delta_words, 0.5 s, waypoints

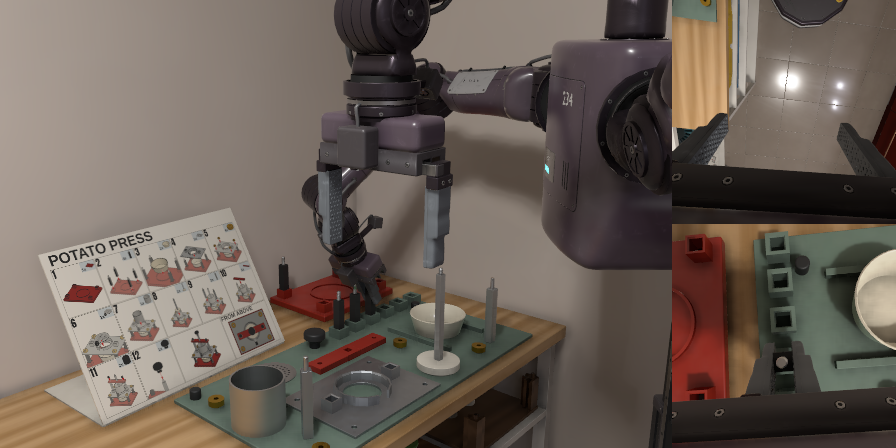R 71 549 1435, 34 87 37, 73 0 -68, 15. L 40 192 647, 0 100 0, 76 0 -65, 110. Base. Camera 615, 0 26 97, 100 1 0

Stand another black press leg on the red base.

R left 1 up 30 away 3 ccw 1 close 15 B500500500
